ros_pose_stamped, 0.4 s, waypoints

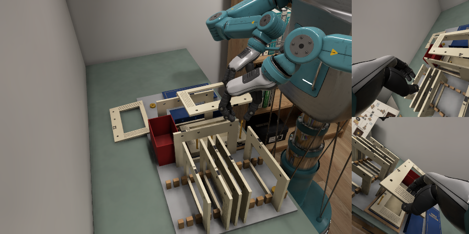R 359 -10 211, 4 13 -99, 100 -2 4, 29, tips 14 25 124, 24 69 125, 6 69 125. L 482 229 311, 0 0 -100, -90 43 0, 19, tips 15 -30 124, 23 -64 125, 6 -64 125. Base. Camera 756 698 748, -18 -75 -64, -96 28 -5
right_pose: {position: {x: 0.3586, y: -0.0095, z: 0.2111}, orientation: {x: -0.711, y: -0.700, z: -0.059, w: 0.032}}
right_gripper: {position: 0.0287}
right_thumb: {thumb_x: 0.0143, thumb_y: 0.0253, thumb_z: 0.1240}
right_index: {index_x: 0.0235, index_y: 0.0690, index_z: 0.1250}
right_middle: {middle_x: 0.0065, middle_y: 0.0689, middle_z: 0.1252}
left_pose: {position: {x: 0.4825, y: 0.2294, z: 0.3115}, orientation: {x: 0.532, y: -0.846, z: 0.002, w: 0.001}}
left_gripper: {position: 0.0193}
left_thumb: {thumb_x: 0.0152, thumb_y: -0.0298, thumb_z: 0.1241}
left_index: {index_x: 0.0234, index_y: -0.0640, index_z: 0.1251}
left_middle: {middle_x: 0.0063, middle_y: -0.0643, middle_z: 0.1253}
base: {forward: 0.0000, left: 0.0000, turn_left: 0.000}

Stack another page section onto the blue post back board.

right_pose: {position: {x: 0.3563, y: -0.0157, z: 0.1393}, orientation: {x: -0.710, y: -0.703, z: -0.026, w: -0.002}}
right_gripper: {position: 0.0143}
right_thumb: {thumb_x: 0.0148, thumb_y: 0.0428, thumb_z: 0.1192}
right_index: {index_x: 0.0226, index_y: 0.0605, index_z: 0.1230}
right_middle: {middle_x: 0.0061, middle_y: 0.0594, middle_z: 0.1219}
left_pose: {position: {x: 0.4817, y: 0.2294, z: 0.3116}, orientation: {x: 0.534, y: -0.845, z: -0.001, w: 0.001}}
left_gripper: {position: 0.0194}
left_thumb: {thumb_x: 0.0155, thumb_y: -0.0301, thumb_z: 0.1241}
left_index: {index_x: 0.0234, index_y: -0.0643, index_z: 0.1251}
left_middle: {middle_x: 0.0063, middle_y: -0.0642, middle_z: 0.1253}
